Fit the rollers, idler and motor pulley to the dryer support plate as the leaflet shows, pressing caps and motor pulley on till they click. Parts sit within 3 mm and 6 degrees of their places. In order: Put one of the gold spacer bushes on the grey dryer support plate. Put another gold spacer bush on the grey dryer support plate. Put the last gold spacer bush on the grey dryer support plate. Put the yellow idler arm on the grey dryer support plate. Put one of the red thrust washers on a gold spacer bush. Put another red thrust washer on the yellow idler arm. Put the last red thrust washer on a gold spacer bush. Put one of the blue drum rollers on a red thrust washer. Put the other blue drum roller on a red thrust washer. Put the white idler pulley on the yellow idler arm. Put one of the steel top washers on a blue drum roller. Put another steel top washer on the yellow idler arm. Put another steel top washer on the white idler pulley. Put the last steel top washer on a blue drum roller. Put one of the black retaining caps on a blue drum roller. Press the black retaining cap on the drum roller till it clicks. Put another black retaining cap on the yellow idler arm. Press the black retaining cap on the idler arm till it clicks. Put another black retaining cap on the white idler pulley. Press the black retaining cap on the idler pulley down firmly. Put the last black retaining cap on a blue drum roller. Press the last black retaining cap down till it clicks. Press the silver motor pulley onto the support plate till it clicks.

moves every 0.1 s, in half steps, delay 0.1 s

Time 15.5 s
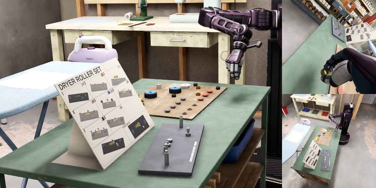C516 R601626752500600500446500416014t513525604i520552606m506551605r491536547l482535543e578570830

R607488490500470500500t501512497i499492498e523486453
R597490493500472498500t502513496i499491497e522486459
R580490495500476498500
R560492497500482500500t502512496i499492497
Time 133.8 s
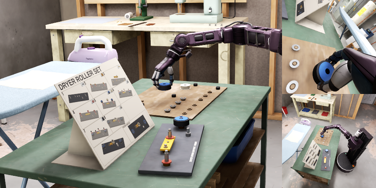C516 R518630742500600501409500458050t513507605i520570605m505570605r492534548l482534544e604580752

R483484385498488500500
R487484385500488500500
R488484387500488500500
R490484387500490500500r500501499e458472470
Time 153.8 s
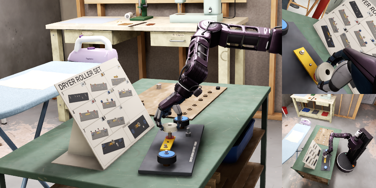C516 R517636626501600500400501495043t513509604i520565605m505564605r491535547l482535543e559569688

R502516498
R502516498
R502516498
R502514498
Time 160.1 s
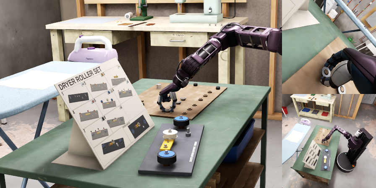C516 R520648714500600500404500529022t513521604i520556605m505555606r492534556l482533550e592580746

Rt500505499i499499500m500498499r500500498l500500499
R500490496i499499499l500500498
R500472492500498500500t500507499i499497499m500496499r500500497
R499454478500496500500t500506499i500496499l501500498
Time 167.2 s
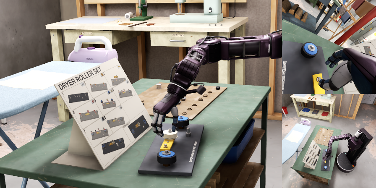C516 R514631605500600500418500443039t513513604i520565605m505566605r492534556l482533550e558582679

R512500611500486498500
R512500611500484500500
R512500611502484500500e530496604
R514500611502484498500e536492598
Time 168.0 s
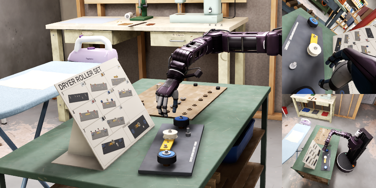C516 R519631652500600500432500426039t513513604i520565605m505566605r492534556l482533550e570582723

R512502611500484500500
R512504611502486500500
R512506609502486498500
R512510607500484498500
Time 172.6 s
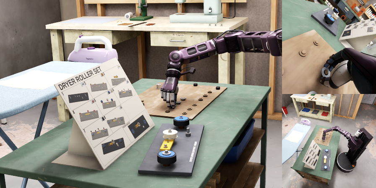C516 R526648728500600500462500407022t513519605i520554606m505553606r492534556l482533550e596588748

R501462486500504500500r500500497
R498450464500510500500l500500498
R496448438500520500500i500496499r500500498
R493456413500528500500r500500498
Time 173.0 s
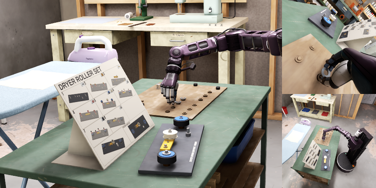C516 R526642725500600500459500409021t512520604i520554606m505554605r492534553l482533548e597586749

R490470397500532500500
R488480389500534500500
R488482387498536500500
R490484389498536500500t501505499r500501499l500501499
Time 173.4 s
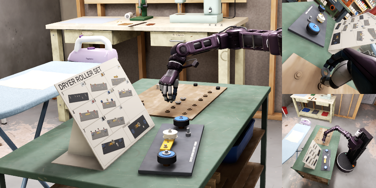C516 R523635705500600501440501420021t512520604i521553606m505554605r492534551l482533547e596584748

R490486387498538502500e454492469
R490488387500538500500
R490486387500536500500
R490490389500536500500
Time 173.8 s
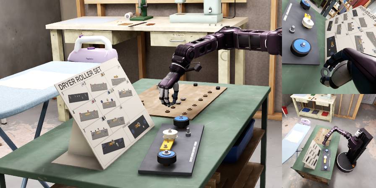C516 R521632681500600500421500438021t513520604i521553606m505554605r492535551l482534546e586583742

R488492389500538502500
R488494387498538502500
R490496387498536500500e437500408
R490498389500536500500e440496394
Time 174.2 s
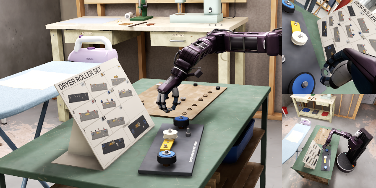C516 R518631658500600500408500461021t513520604i521553606m505554605r492535551l482534546e572584727

R490498387500538500500e445478383
R490500387500538500500
R490498387500536502500
R492500389500536502500
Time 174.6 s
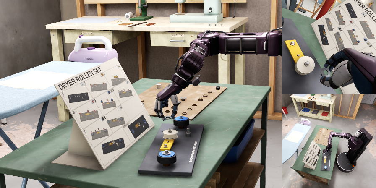C516 R515631635501600500401501487021t513520604i521553606m505554605r492535551l482534546e561581703

R492502391500536502500
R492508401502532500500
R491514417500526502500
R495522444500518502500
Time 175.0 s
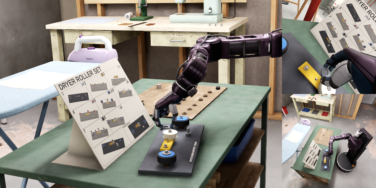C516 R513632613501600500401501512021t513520604i521553606m505554605r492535551l482534546e558581675

R500528470500510502500
R501520488
R500510496
hold
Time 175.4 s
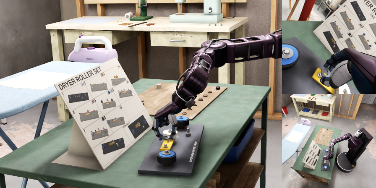C516 R512637605500600500402500521021t513520604i521553606m505554605r492535551l482534546e560583663

Re507440482
Re507428482
R500494502500502500500
hold
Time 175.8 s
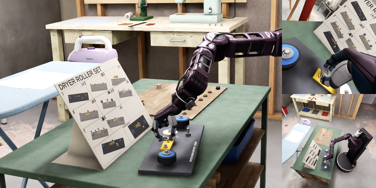C516 R512637604499600500402499521021t513520604i521553606m505554605r492535551l482534546e561575661

hold
R502508502
R502518504
R500520502
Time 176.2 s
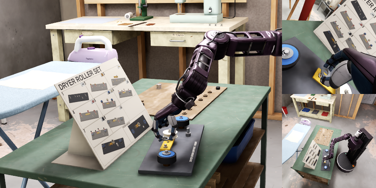C516 R512638605500600500402500521021t513520604i521553606m505554605r492535551l482534546e561575660

R500516500
R502512500
R502510500t502505499
R502508500
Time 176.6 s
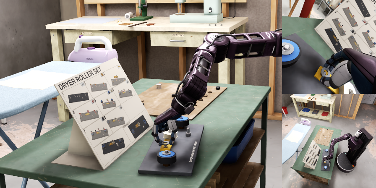C516 R512641605500600500402500521021t513520604i521553606m505554605r492535551l482534546e561577660

R502508498
hold
R502502500
hold
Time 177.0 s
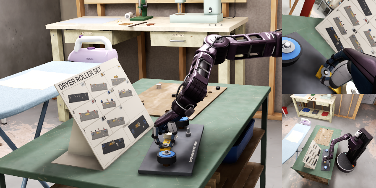C516 R512643605500600500402500521021t514520604i521554606m505554605r492535551l482534546e561578660

hold
hold
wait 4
Rt500502500i499498499
Rt499500500i500499500
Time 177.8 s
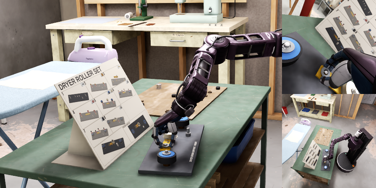C516 R512643605500600500402500521021t514520604i521554606m505553605r492535551l482534546e561578660

Rt500498500i500502500m500502500
Rt500496500i500505500m500505500
R502500500t500491500i500514499m500512500r500500501l500500501
Rt500493500m500513500r500499502l500499502
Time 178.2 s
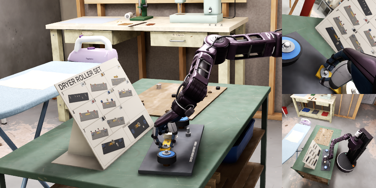C516 R512643605500600500402500521026t513517605i520557606m505556605r492535551l482534546e561578660

R502500500t500497500i500507500m500509500r500498503
Rt500501500m500502500l501499502
R502488500i499499500r500500502l500500501
R502470502l500500501
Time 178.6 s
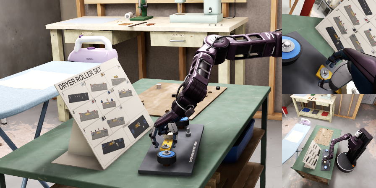C516 R512643605500600500402500521041t513513605i521566606m505566605r492533553l482533548e561579660

R501452516r500500501l500500501
R500442536t499500500r500500501l500500501e494452540
R498444564e494438562
R499458588e495446582
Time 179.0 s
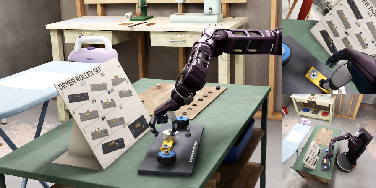C516 R512634610500600500402500521039t513513605i520566605m505565605r492533555l482533549e560572665

R498472602e499460596
R498482608e502476602
R498486610e508482601
R498488610e514486599
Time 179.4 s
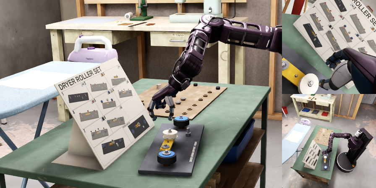C516 R511628632500600500402500521039t512513605i520566605m505565605r492534555l482533550e560563684

R498486608e520490597
R498486608e527494596
R498488606
R498488606
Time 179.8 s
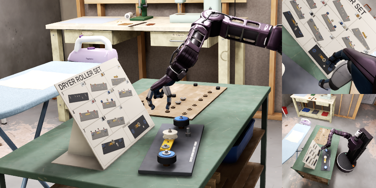C516 R510626655500600500402500521039t512513605i520566605m505565605r492534555l482533550e564561705

R496488608
R496488608
R498492606
R498494608
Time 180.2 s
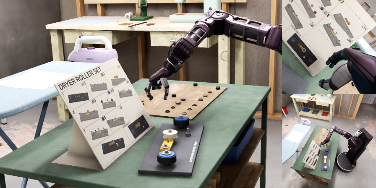C516 R509624678500600500402500521039t512513605i520566605m505565605r492534555l482533550e572563723

R496498602
R497500590e539514546
R498500572e532508534
R499500552e525510525
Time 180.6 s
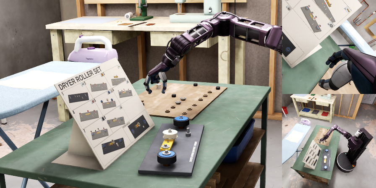C516 R509624698500600500402500521039t512513605i520566605m505565605r492534555l482533550e582566736

R500500530e515514517
R501500514e508508508
hold
hold
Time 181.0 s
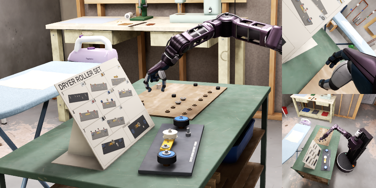C516 R508624705500600500402500521039t512513605i520566605m505565605r492534555l482533550e585568740

hold
hold
hold
R500498496
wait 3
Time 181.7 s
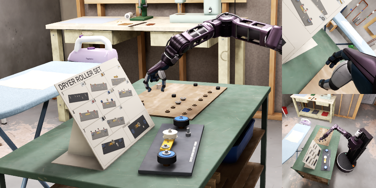C516 R508624704500600500402500521039t512513605i520566605m505565605r492534555l482533550e585568739

B501503496
B506511484
B512523468
B518533453
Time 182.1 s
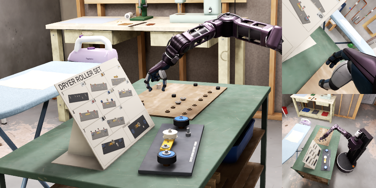C516 R510624706500600500403500524039t512513605i520566605m505565605r492534555l482533550e586568739

B523541441
B526546435
B527548432
B526546434
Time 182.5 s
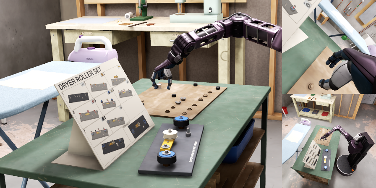C516 R516624712500600500409500541039t512513605i520566605m505565605r492534555l482533550e597568732

B523540441
B518532453
B511522469
B505511485
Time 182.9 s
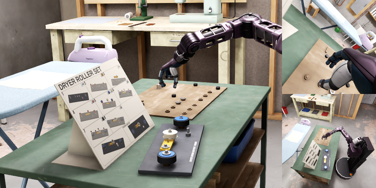C516 R523624717500600500417500555039t512513605i520566605m505565605r492534555l482533550e607568723

hold
hold
hold
hold
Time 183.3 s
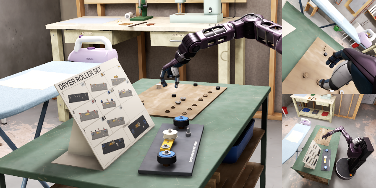C516 R524624718500600500418500557039t512513605i520566605m505565605r492534555l482533550e608568721

R504482504
R509468519
R519466545
R526476568
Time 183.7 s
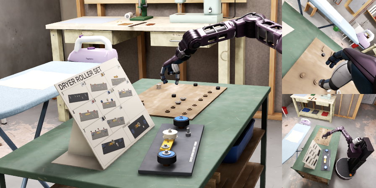C516 R525620721500600500417500556039t512513605i520566605m505565605r492534555l482533550e610568722

R533496584
R535520586
R526554566
R516582539
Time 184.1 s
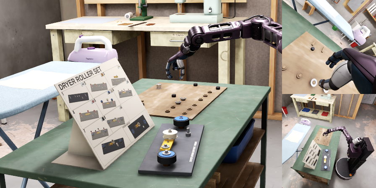C516 R531621738500600500417500556039t512513605i520566605m505565605r492534555l482533550e618571724

R507590514
R502582502
R500564498
R500544498
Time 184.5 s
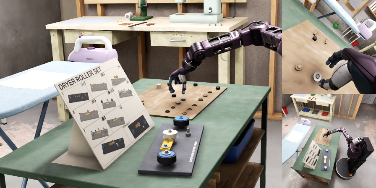C516 R533639741500600500417500556039t512513605i520566605m505565605r492534555l482533550e617576725

R502524498
hold
hold
hold
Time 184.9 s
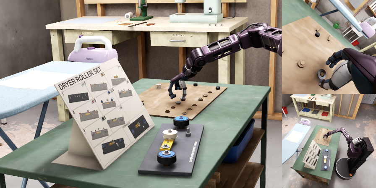C516 R533644741500600500417500556039t512513605i520566605m505565605r492534555l482533550e616578724

R500510498
R502524498
R502524498
R502516498
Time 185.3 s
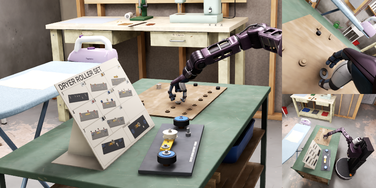C516 R533647741500600500417500556039t512513605i520566605m505565605r492534555l482533550e616579724

R500508498
hold
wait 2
Rt500505500i500495500m500495500
hold
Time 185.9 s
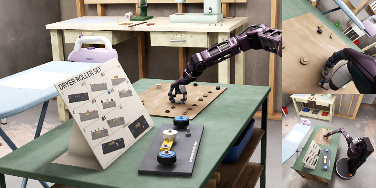C516 R533649741500600500417500556039t512513605i520566605m505565605r492534555l482533550e615579724

Rt500505500i500495500
Rt500505500i500495500m500496500
Rt500504500i500495500m500496500
Rt500504500i500495500m500496500
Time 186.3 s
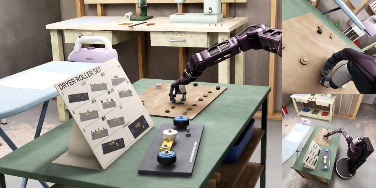C516 R533649741500600500417500556029t513519605i520560605m505560605r492534555l482533550e615579724

Rt500505500i500495500m500496500
Rt500505500i500495500m500496500
Rt500500499i501500500m500498500
Rt500505498i500498499
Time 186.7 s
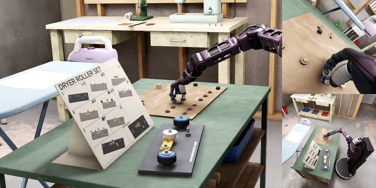C516 R533648741500600500417500556021t513522605i520555606m505556605r492534555l482533550e615579724

R500488494t501506498m500499499r500500498l501500498
R501468490500498500500t501507499i499497499m500498499
R497452474r500500497
R495446448500496500500t500505499l500501498
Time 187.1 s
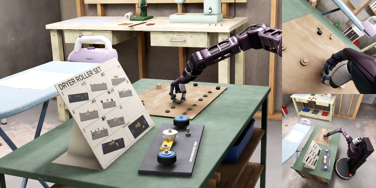C516 R533646741500600500417500556020t513523604i520555605m505556605r492534554l482533548e616579724

R490452421500492500500
R488466399500490500500r500501499e484480495
R484478389500490500500e472482492
R485484385500490500500e465486490
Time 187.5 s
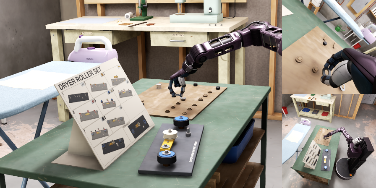C516 R531637726500600500415500552020t513523604i520555605m505556605r492534552l482534546e616576724

R486486387498488498500e461488488
R485486385498488500500e453484483
R485486385500488500500
R485486383500490500500
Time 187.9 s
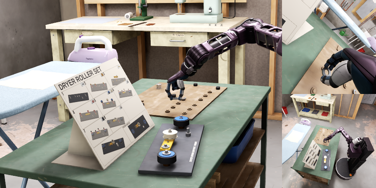C516 R527634702500600500411500545020t513523604i520555605m505556605r492534551l482534546e607573722

R487488385500490500500
R487486385500488500500e434482462
R486488387500488498500e431480454
R485486385498488500500e429480446
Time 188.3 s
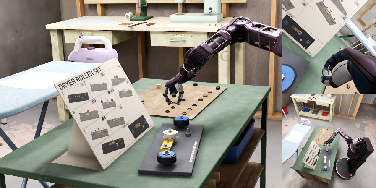C516 R524631679500600501408499538020t513523604i520555605m505556605r492534551l482534546e594569715

R485488385498490500500
R486488387500490500500e432476432
R487490385500488500500e434470422
R484492387500488500500e441466416
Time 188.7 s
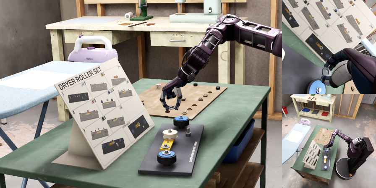C516 R521629655500600500405500531020t513523604i520555605m505556605r492534551l482534546e579565702

R486498391500490500500e447470413
R489502403500492500500e456484421
R492508423500492502500e467500440
R495516450
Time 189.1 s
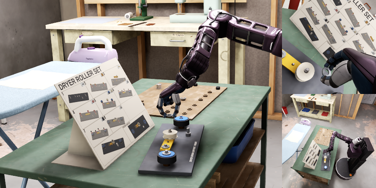C516 R517628632500600501403500524020t513523604i520555605m505556605r492534551l482534546e567559684

R498518472
R499512488498498500500
R500504496
hold
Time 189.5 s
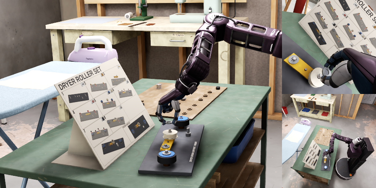C516 R516631625500600500402500521020t513523604i520555605m505556605r492534551l482534546e564562679

hold
Rm500496498r499500499
R502502498
R504510498
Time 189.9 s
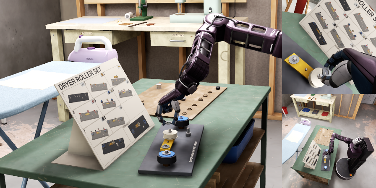C516 R516631625500600500402500521020t513522604i520555605m505556605r492534551l482534546e564562679

R506520496
R504520496
R502516498
R502510498
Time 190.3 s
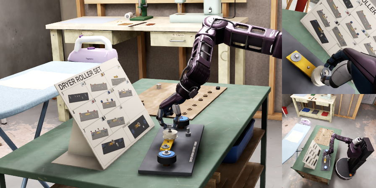C516 R517635625500600500402500521020t513522604i520555605m505555604r491534551l482534546e563564679

R502510498m500498500
R502510498
R502508498
R500504498
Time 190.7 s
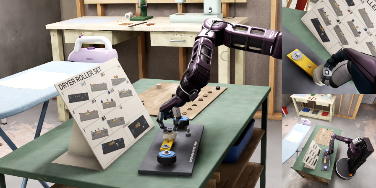C516 R517637625500600500402500521020t513522604i520555605m505556605r491534551l482534546e563566679

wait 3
Rt500503500i500499500m500498500
Rt500499500i500499500m500499500
Rt500498500i500502500m500502500
R502500498t500496500i500504500m500505500
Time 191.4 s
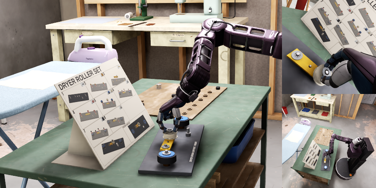C516 R517638625500600500402500521021t512522605i520555605m505556605r491534551l482534546e563566679

Rt500492500i500510500m500510500r500500501l500500501
Rt500491500r500500502
Rt500491500m500507500r500500504
Rt500498500l500500501
